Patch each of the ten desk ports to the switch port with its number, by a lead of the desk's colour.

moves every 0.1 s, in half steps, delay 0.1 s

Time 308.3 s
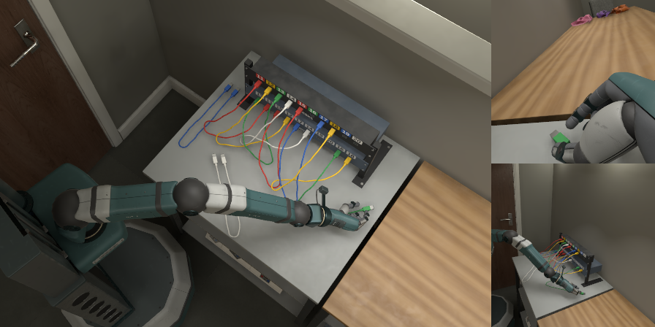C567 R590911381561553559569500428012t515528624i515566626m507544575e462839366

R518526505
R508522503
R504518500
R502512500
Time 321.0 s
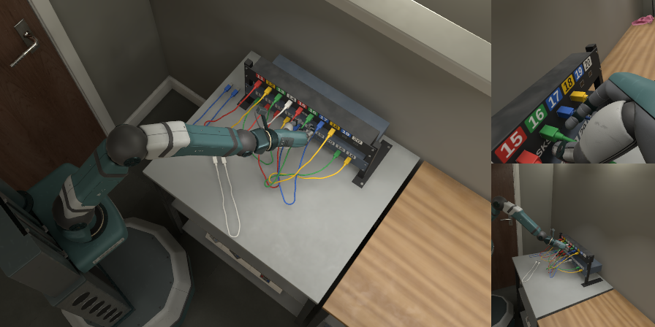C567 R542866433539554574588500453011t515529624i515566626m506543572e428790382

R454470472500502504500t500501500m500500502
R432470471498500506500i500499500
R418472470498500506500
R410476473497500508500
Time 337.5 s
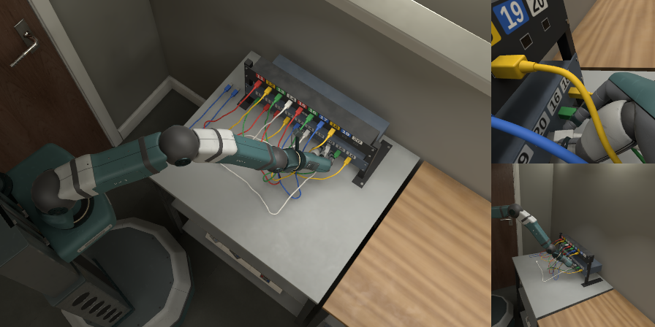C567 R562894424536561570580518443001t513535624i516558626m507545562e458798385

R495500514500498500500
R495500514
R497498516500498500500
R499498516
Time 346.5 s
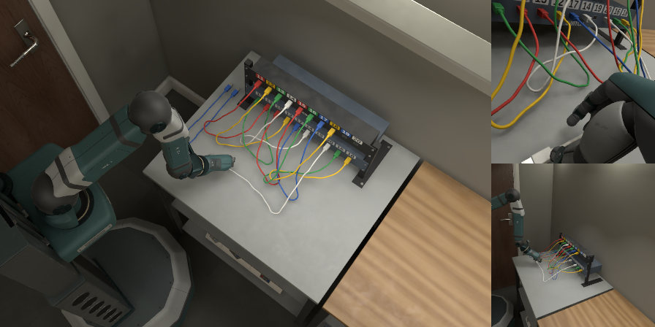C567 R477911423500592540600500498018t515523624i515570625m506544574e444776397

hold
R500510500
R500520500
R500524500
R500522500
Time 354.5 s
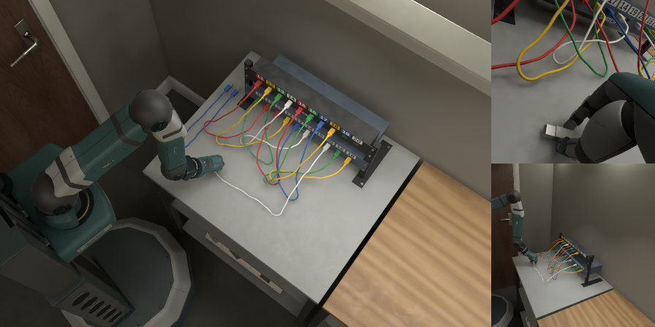C567 R469916419496597525599500517002t514535624i516560626m507545562e445779398

R498508494526528502500
R496508496526528500500
R496508496528528500500
R496510496528526498500
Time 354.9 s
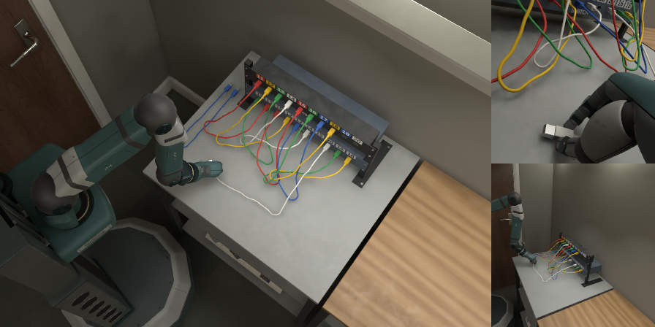C567 R469916419501591541600500499002t515535624i516560626m507545562e446782398

R496510494528524498500
R496510496530524496500
R496512496531522494500
R496512496531520492500
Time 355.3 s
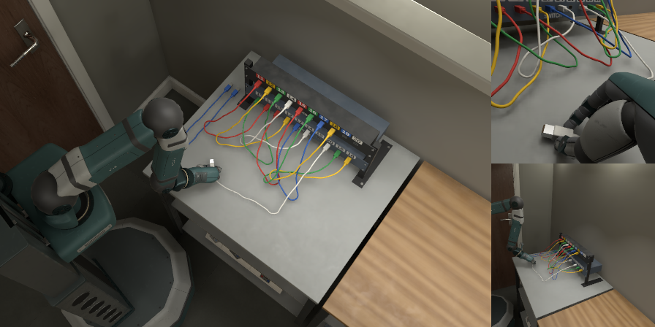C567 R468917419513579560598500479002t516535624i516560626m507545562e450792399

R496512496531518492500
R498512496533518492500
R498514496533516490500
R496512496531512490500
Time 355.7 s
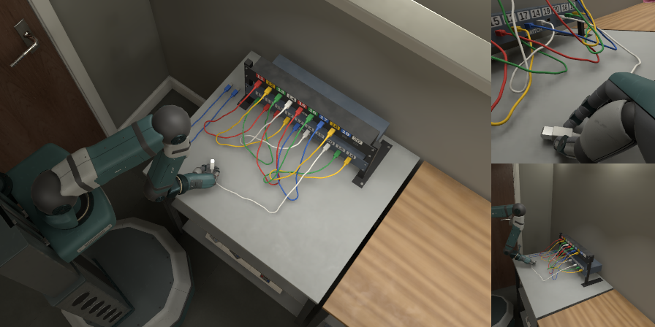C567 R468917418526563574594500467002t517535624i516559625m507545562e453805401

R496510498525510492500
R498510498519506493500
hold
hold
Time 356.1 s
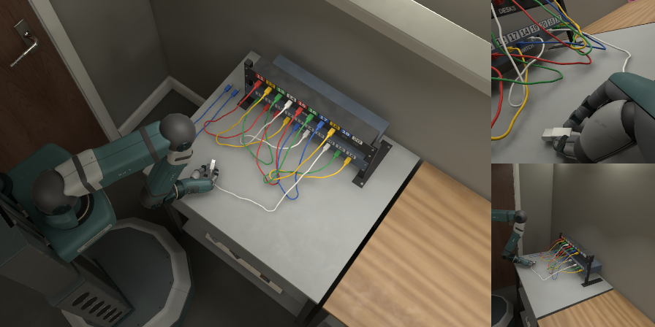C567 R468918418534548581592499461002t517535624i517559625m507545562e454814401

hold
hold
R502488496t499512496i501488496m500500501
R507470492498502502500t500517494i502483494
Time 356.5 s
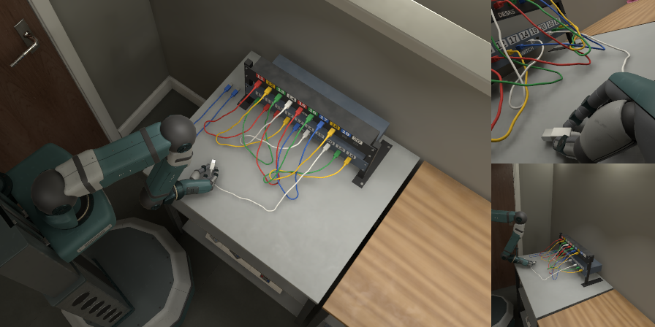C567 R468918418534548581592499461002t517535624i517559625m507545562e454814401

R513446487498504502500t500515495i502485495
R519432483498506500500t501509497i502490497
R534420479498508500500t501507498i501492498m500500499
R548412474498512500500
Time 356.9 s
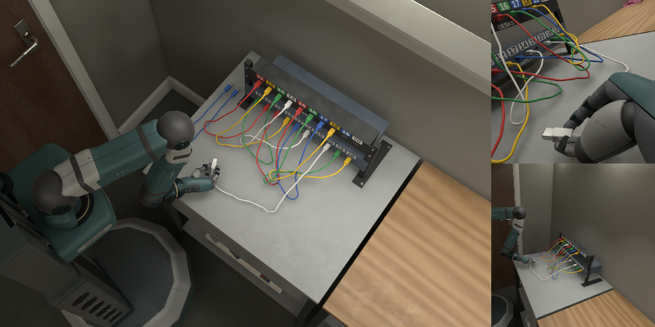C567 R471906415536549579591500458002t516535624i516559626m507545563e454797396

R559412468498512500500
R565418467498512500500
R571422467498512500500
R575424468498512500500
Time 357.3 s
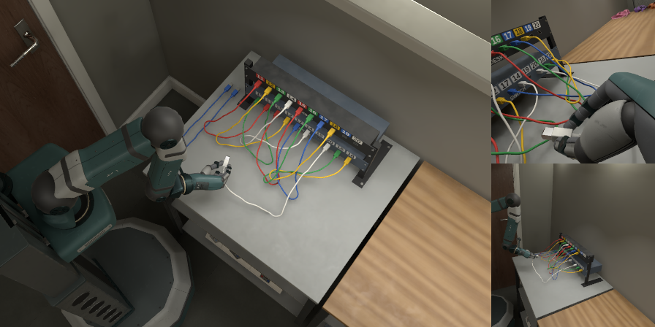C567 R482890410542551575587499451002t516535624i516559626m507545562e450780388

R579428468496512500500
R583434466496512500500
R591444469496510500500
R597452469496510500500
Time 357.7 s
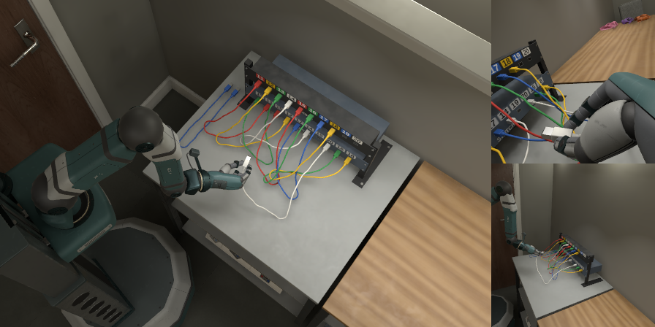C567 R499875403549552570583498444002t516535624i516559626m507545562e441763379

R599460469498510500500t500509497i502490496
R601466470498508500500t500511496i502488495
R604472476496508500500t500513496i502486495
R606478482t501516495i502486495
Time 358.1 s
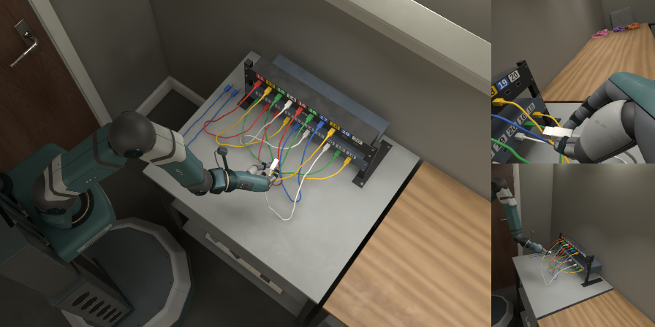C567 R522865397553553565579497438002t516534624i516558625m507545562e439760373

R609488494496502502500t502517494i503484494
R608500506t502518494i503483494
R609510518498498500500
R606516526498498500500
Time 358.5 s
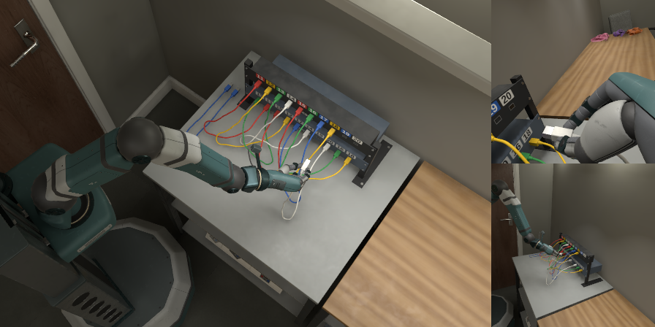C567 R545864397554555564578496438001t516535624i516559625m507545562e445768373

R604518530496496500500
R600518532496496500500
R582516530498496500500
R562512529
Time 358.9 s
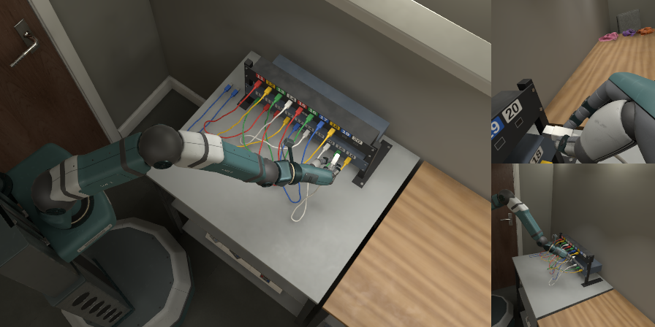C567 R564866403552557564580495440001t516536624i516559626m507545562e452778375

R542506525500498498500
R526504522500498498500
R513504513t501514495i503484494
Rt500508497i502490496
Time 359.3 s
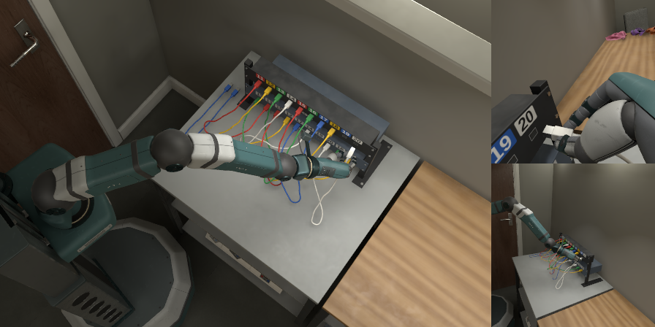C567 R575868409551557565581495441001t516536624i516559626m507545562e456788377

Rt500506498i501491497
Rt500507498i500492498
Rt500509498
hold
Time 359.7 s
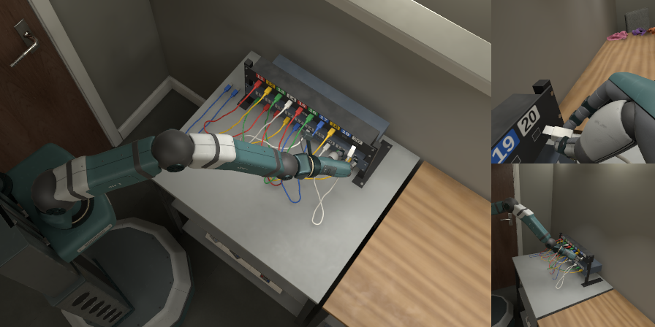C567 R575868409551557565581495441002t516534624i516559626m507545562e456788377

hold
hold
hold
hold
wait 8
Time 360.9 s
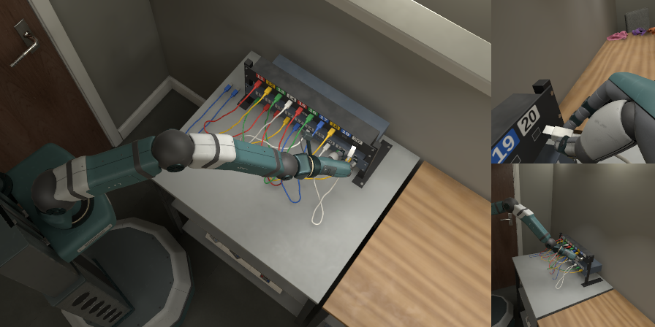C567 R575868409551557565581495441002t515535624i516559626m507545562e456788377

hold
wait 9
R500498500496498506500
R500498502493496510500
R500496502489496513500
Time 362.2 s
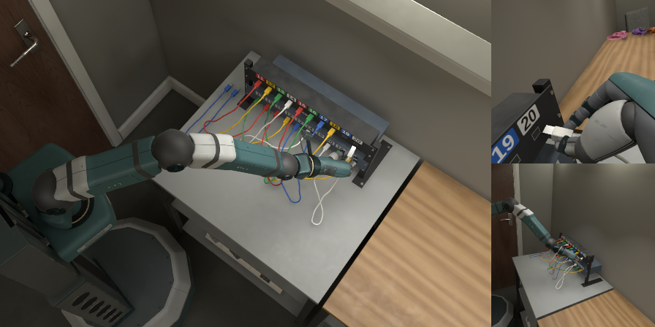C567 R575868409549559564581496442002t515535624i516559626m507545562e456787377

R502496502487494517500
R502496502489494517500
R502496502491496513500
R502496502493496510500
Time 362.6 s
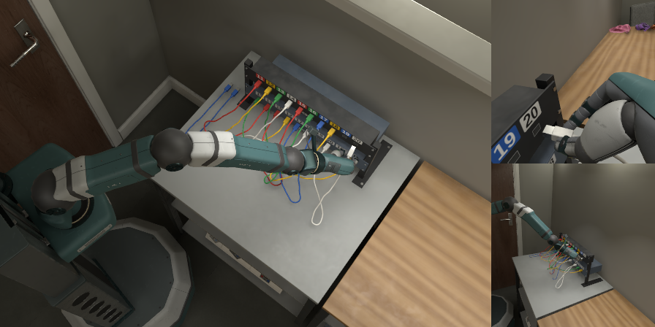C567 R575868409541568561583500445002t515535624i516559626m507545562e456787377

R502498502496498506500
hold
hold
hold
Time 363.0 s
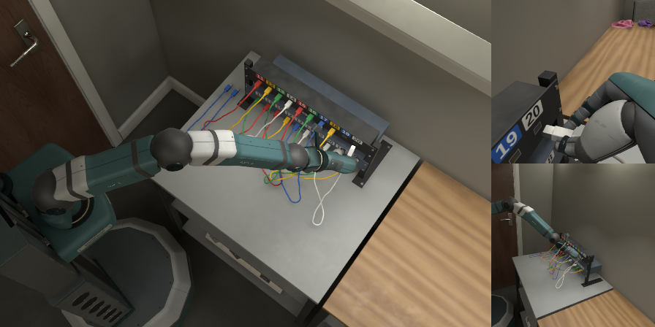C567 R575868409536572559584502446002t515535624i516559626m507545562e456787378

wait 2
R500498500498498502500
R502498500496498504500
R504498502494496506500
R504500504492494505500
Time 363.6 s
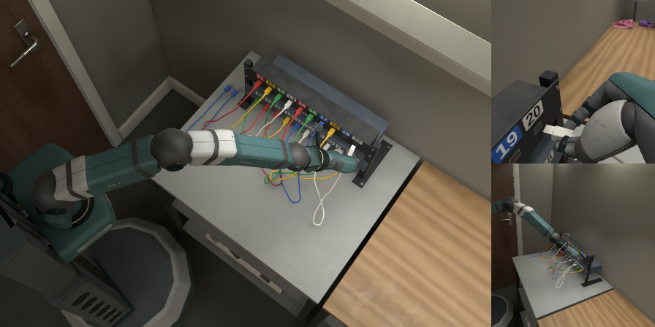C567 R575868410534574558585502448002t515535624i516559626m507545562e456788378

R504498504494494506500
R504498502496496504500
R504498502496498504500
hold
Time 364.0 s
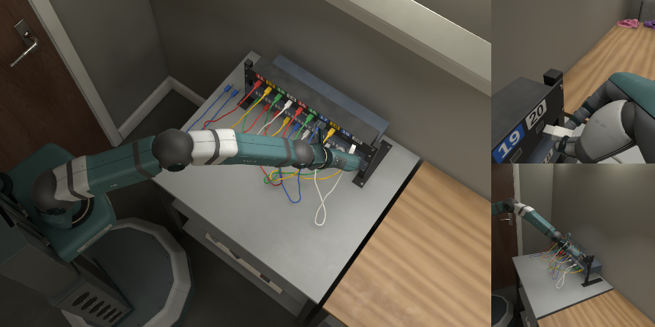C567 R576868410530577556586503450002t515535624i516559626m507545562e456789378

R504500504498498502500
R506500506
R506500504
R506500500
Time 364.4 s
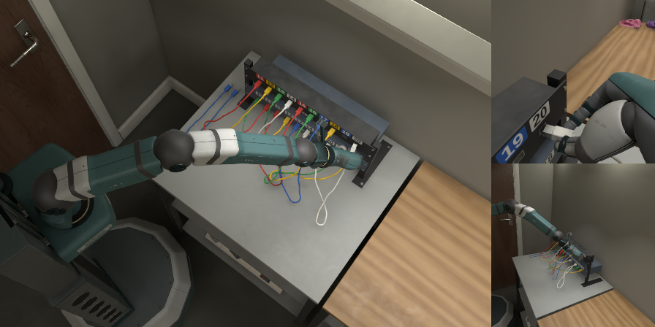C567 R577868411528578555587503451002t515535624i516559626m507545562e457791378

R506498500
R504500502
R504500506
R504498506
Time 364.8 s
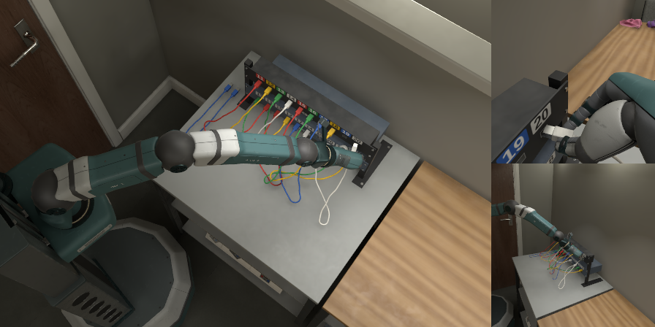C567 R578868411528578555587503451002t514535624i516559626m507545562e457792378

R502498506t503509497i502490497
Rt504510496i502489496
Rt504512496i502487495
Rt503514495i502485494
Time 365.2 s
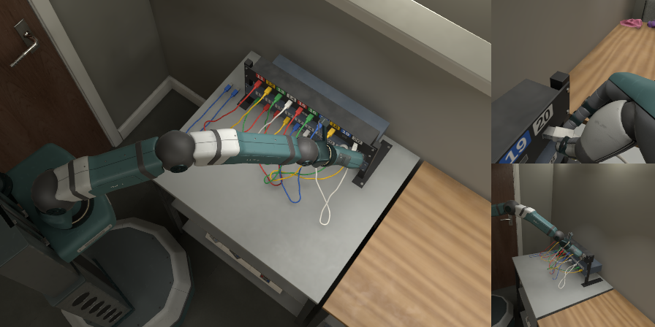C567 R578867412528578556587504451002t514535624i516559626m507545562e457792379

Rt504516494i503484494
Rt504518494i503483494
R502502500
R502504498i503483493
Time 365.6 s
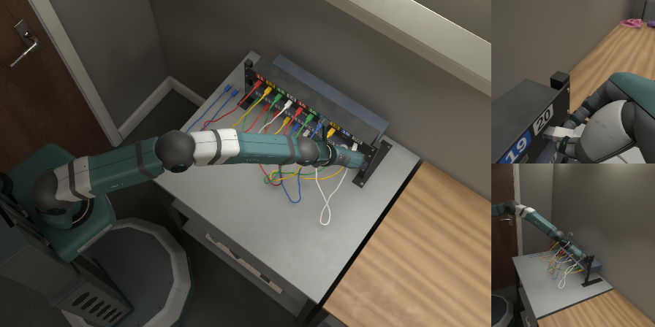C567 R578868412528578556587503451001t515535624i516559626m507545562e458792379

hold
R502502500
R500498504
R495494508500498500500
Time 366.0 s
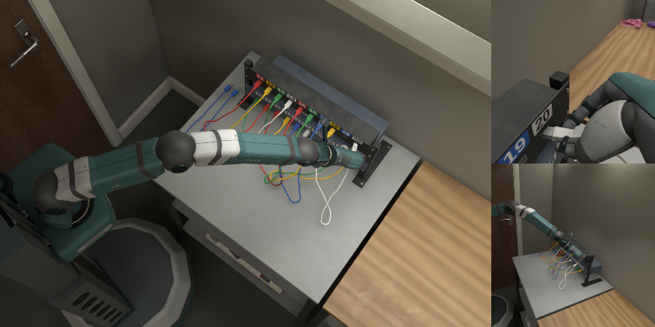C567 R578868412528578556587503451001t515535624i517558625m507545562e458792379

R493496510
R493498512
R495498514
R495498516500498500500
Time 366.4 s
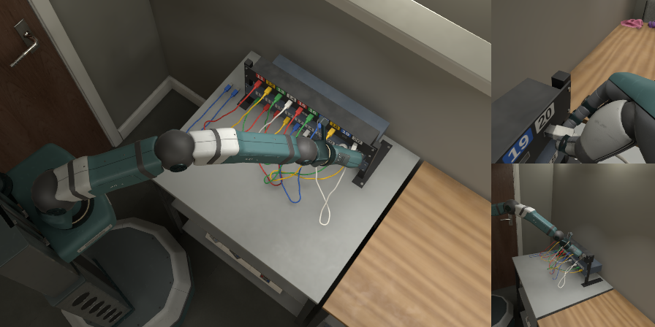C567 R577867412528578556587503451001t516536624i517560626m507545562e457791379

hold
R497500514
hold
R500500506
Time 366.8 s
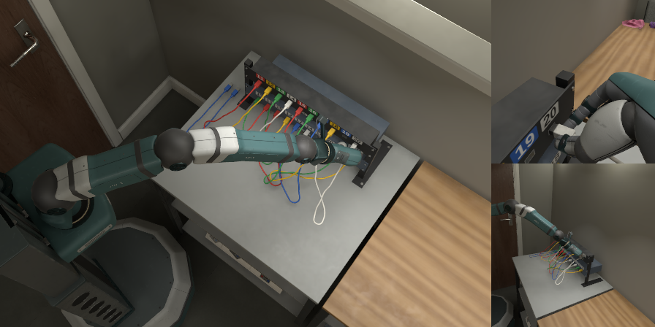C567 R577867414527578556588503452001t516537624i517560626m507545562e457791379

hold
hold
hold
hold
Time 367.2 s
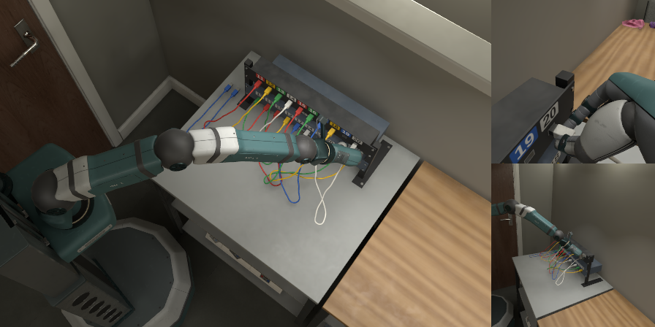C567 R577867414527578556588503452001t516536624i517560626m507545562e457791379

hold
hold
hold
hold
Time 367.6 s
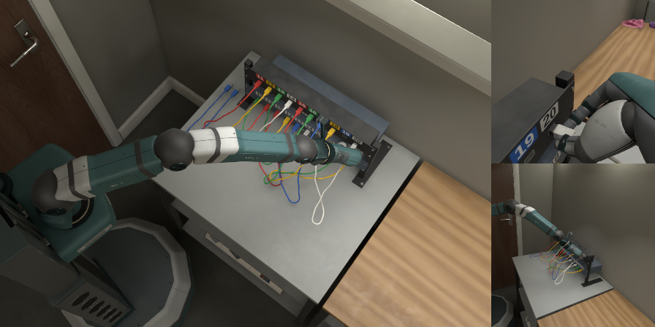C567 R577867414527578556588503452001t516536624i517560626m507545562e457791379

hold
hold
hold
R500502504
R502504504
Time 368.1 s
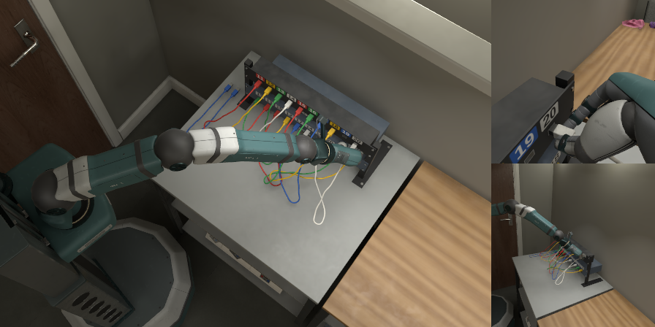C567 R577867414527578556588503452001t516536624i517560626m507545562e457791379

R502504506
R499502512
R499500514
R501500516500498500500
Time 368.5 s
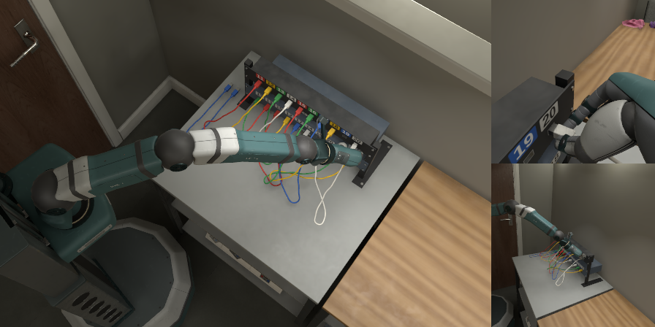C567 R577867414527578556588503452001t516536624i517560625m507545562e457791379

hold
hold
hold
R499502508
R500502504500500498500
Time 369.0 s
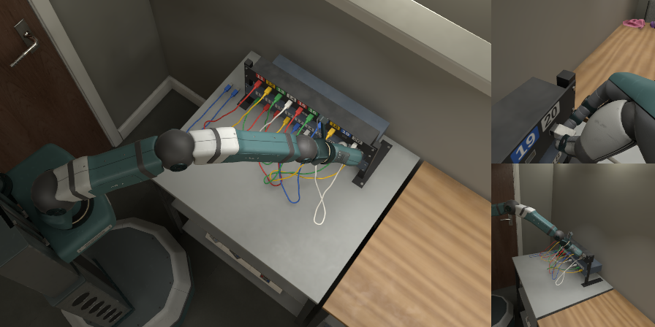C567 R577867414527578556588504452001t516536624i517560625m507545562e457792380

R500502504
R502502504500500500500
hold
hold
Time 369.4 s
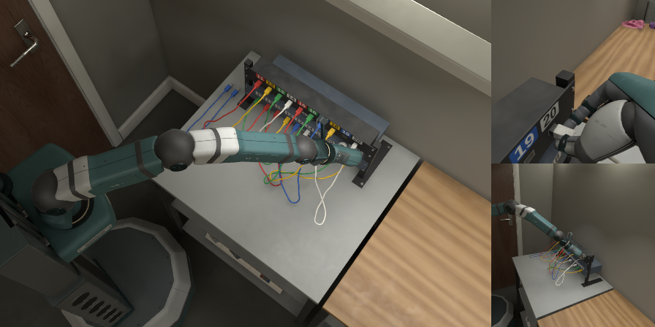C567 R577867414528578556588503452001t516536624i517560625m507545562e457792379

R500500506
hold
Rt502512496i501486496
R499500508t501504499i500495499
R499502508502500498500t500499500i500501500
R494504496509506493500t500497500i501503500
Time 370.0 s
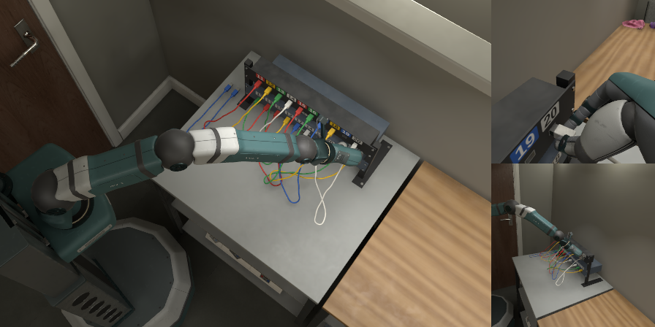C567 R577867414528578556588503452002t516535624i516561626m507545562e457792379

R487504483517514485500
R484504479523516482500
R485504483526514480500i500500499
R489506489526514480500t500498500i499500500m500499505
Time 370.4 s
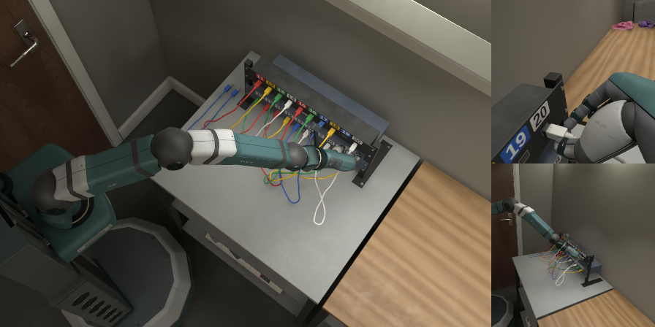C567 R575868411541567562583501445006t516533624i517563626m507545562e456788378

R491506491523512484500i499500500m500498507
R494504494515506489500
hold
R500500500t500499500m500500502
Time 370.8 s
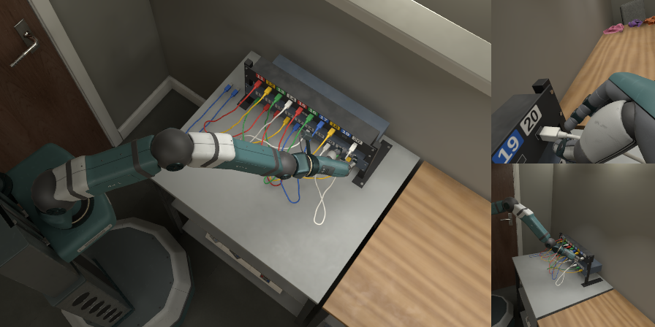C567 R574868410552553567579500439007t516531624i516563626m507543569e456787378

Rm500500502
Rt499504500i500494500m499501505
hold
Rt500504500i501494500
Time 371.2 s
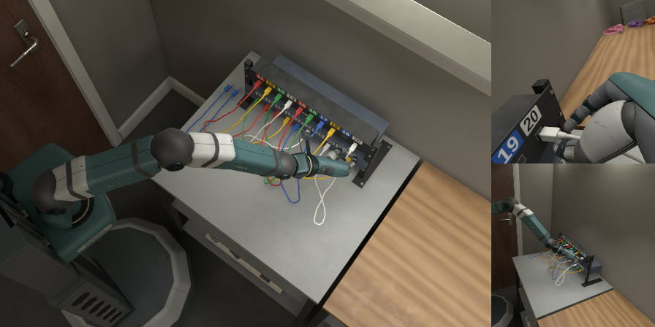C567 R574868410552553567579500439003t515534624i516559626m506543573e456787378

Rt500504500i501494500m500500501
Rt500504500i500494500
Rt500504500i500494499
Rt500504499i501493498
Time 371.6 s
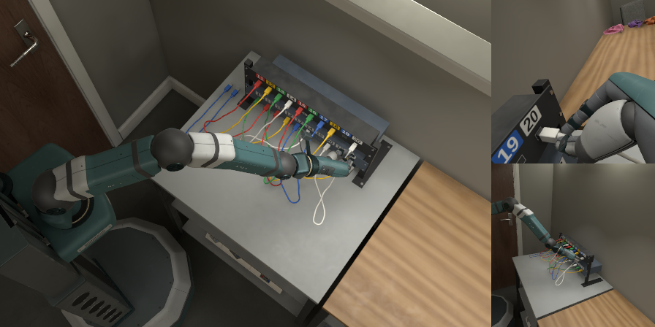C567 R574868410552553567579500439000t515536625i516555626m506544574e456787378

Rt502514495i503484494m500500497
Rt503522491i505476489
Rt503524490i505474488m500500497
Rm500500497
Rm500500497
R500500502t502517494i504481492m500500497
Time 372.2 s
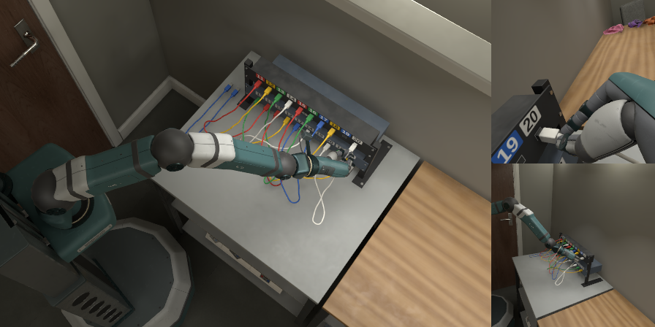C567 R574868409552553567579500439000t515537624i516552626m506544570e456787378

Rt501511496i502488495m500500497
Rm500500497
Rm500500497
R500500504m500500497
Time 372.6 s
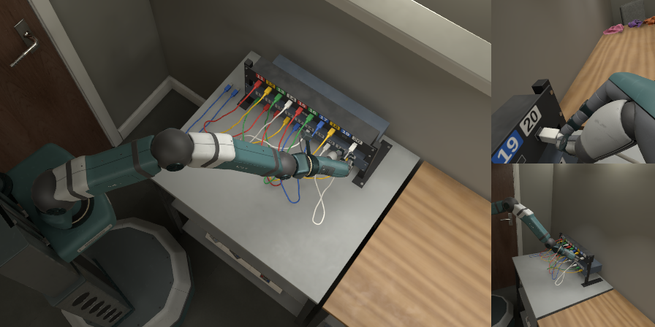C567 R574868410552553567579500439000t515537624i516553626m506544565e456787378

R502500506
R501500508t501513496i502486495m500501498
R499500512t502515495i503483494
R501500516500498500500t502517494i503481492
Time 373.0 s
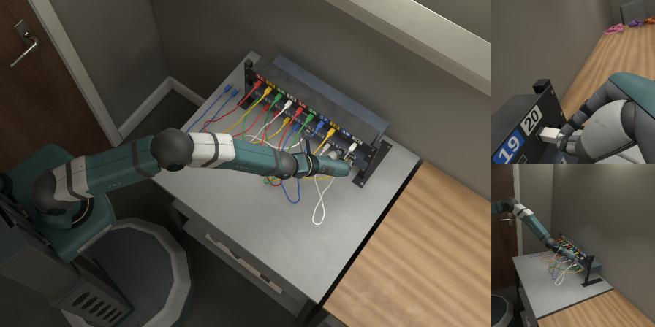C567 R574868410551553567579500439000t514537624i516553626m506544563e456788378

R502500520t503519493i504478491
R508500525500498500500t503522491i503476489
R514502531500496500500t503524490i502475487
R514504531t504519493i503480491
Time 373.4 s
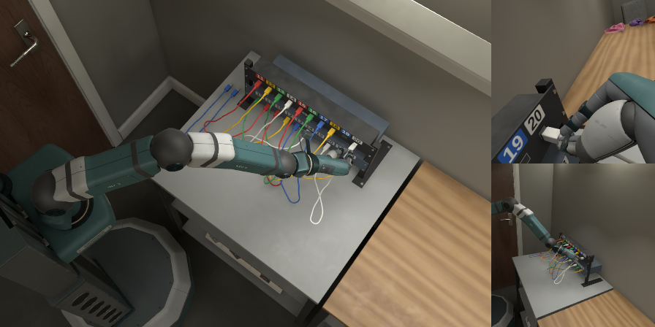C567 R574867411551553568580500440000t512538624i517552626m506545563e456788378

Rt504514496i502486495m500500501
R510506527t504508498i502491497m500500503
Rt504507498i502492497m500499504
Rm500499504
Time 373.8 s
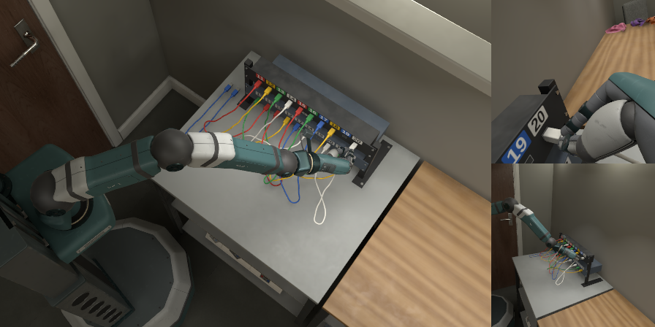C567 R575867411551553568580500440000t512538624i517552626m506545565e456788379

hold
Rt502508498i501491497m500500503
hold
Rt502508498
hold
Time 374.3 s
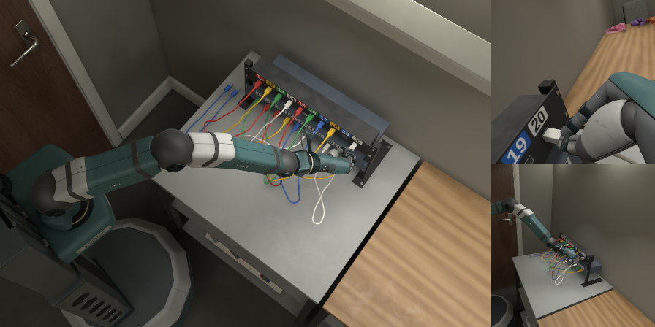C567 R575867412551553568580500440000t513538624i517552626m506544569e456788379

hold
R508506525
hold
R510508525
R512508525m500500501
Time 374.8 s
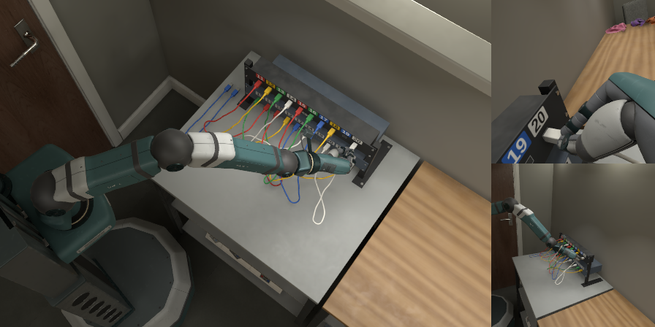C567 R575867411551553568580500440000t513538624i516552626m506544570e456788379

R514508527
R516508527
hold
hold
